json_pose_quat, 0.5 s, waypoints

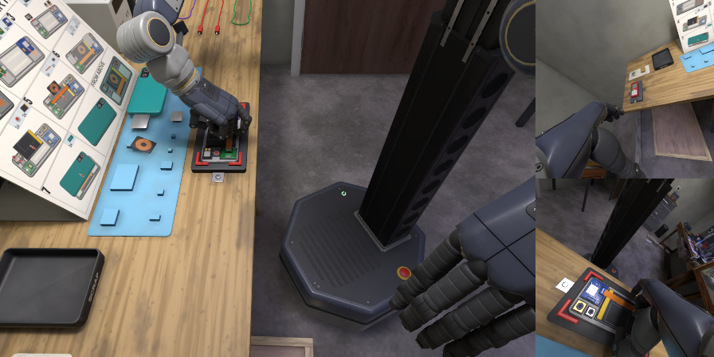R 398 -124 877, 10 -6 -99, -84 53 -12, 33, tips 16 18 107, 14 88 111, 7 44 74, -10 40 66, -21 39 60. L 336 358 1116, 0 0 -100, -100 0 0, 96, tips 15 12 123, 21 -106 124, 4 -106 125, -13 -107 122, -28 -104 102. Base. Camera 536 389 1420, -26 -53 -81, -89 45 -1
{"right": {"position": [0.398, -0.124, 0.877], "rotation": [0.032, -0.483, 0.873, -0.050], "gripper": 0.033, "thumb": [0.016, 0.018, 0.107], "index": [0.014, 0.088, 0.111], "middle": [0.007, 0.044, 0.074], "ring": [-0.010, 0.040, 0.066], "little": [-0.021, 0.039, 0.060]}, "left": {"position": [0.336, 0.358, 1.116], "rotation": [0.002, 0.707, -0.707, -0.001], "gripper": 0.096, "thumb": [0.015, 0.012, 0.123], "index": [0.021, -0.106, 0.124], "middle": [0.004, -0.106, 0.125], "ring": [-0.013, -0.107, 0.122], "little": [-0.028, -0.104, 0.102]}, "base": [0.000, 0.000, 0.000]}

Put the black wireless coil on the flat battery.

{"right": {"position": [0.456, -0.142, 0.887], "rotation": [0.075, -0.193, 0.978, -0.024], "gripper": 0.025, "thumb": [0.016, 0.019, 0.107], "index": [0.016, 0.075, 0.108], "little": [-0.022, 0.039, 0.060]}, "left": {"position": [0.334, 0.358, 1.117], "rotation": [0.002, 0.708, -0.707, -0.001]}, "base": [0.000, 0.000, 0.001]}
